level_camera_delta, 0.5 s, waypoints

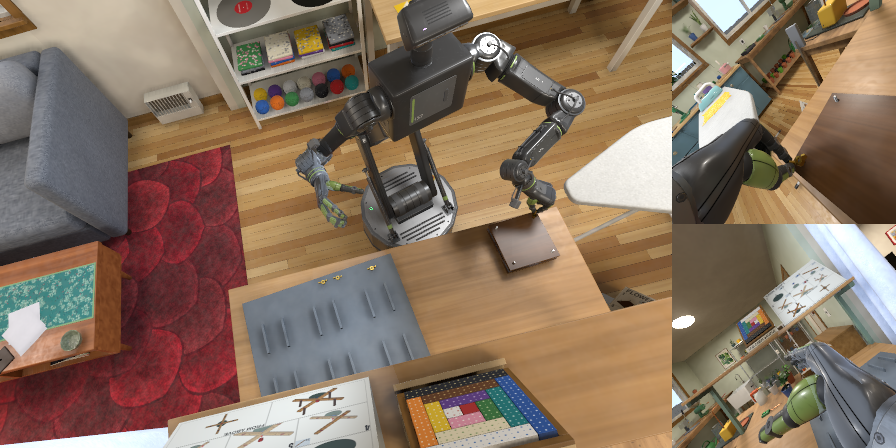R -94 1016 508, 90 8 -43, -39 -32 -86, 96, tips 15 -12 123, 21 106 124, 4 106 125, -13 107 122, -28 104 102. L 509 1310 592, 9 100 -5, -95 10 28, 0, tips 16 -39 124, 17 -52 126, 6 -45 63, -10 -43 56, -22 -42 51. Base. Camera 2226, -12 91 40, 99 14 0

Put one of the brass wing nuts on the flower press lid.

R500500500500500500500 L500502500500500500505t500509500i499491500m500500501r500501502l501501501 B500500500
